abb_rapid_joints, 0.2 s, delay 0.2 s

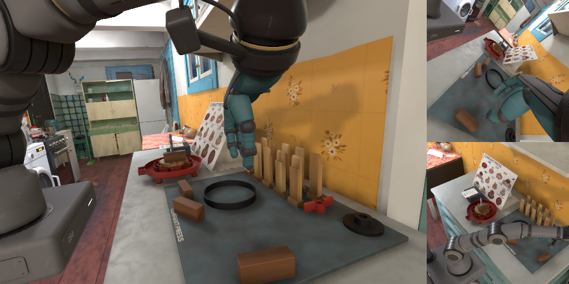R joints 43 49 3 44 31 105 -117, 466 -246 208, 1 0 -100, 18 98 0, 37, tips 13 15 105, 18 64 105, 4 64 106. Torso joints 562. Base. Camera 353 -484 282, 29 93 -20, 95 -31 -8
MoveAbsJ [42.8,49.2,2.9,44.0,30.7,104.7,-117.1], vmax, fine, tool0;
g_MoveTo 36.7;
Set_thumb [13.1,14.6,104.6];
Set_index [18.0,63.8,105.3];
Set_middle [3.6,64.1,105.5];
Set_torso [562.0];
Set_base [0.0,0.0,0.0];

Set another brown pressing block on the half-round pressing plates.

MoveAbsJ [43.5,45.0,1.0,66.6,34.2,85.5,-133.1], vmax, fine, tool0;
g_MoveTo 37.0;
Set_thumb [13.2,14.4,104.6];
Set_index [18.0,64.2,105.3];
Set_middle [3.8,63.6,105.5];
Set_base [0.1,0.0,0.0];
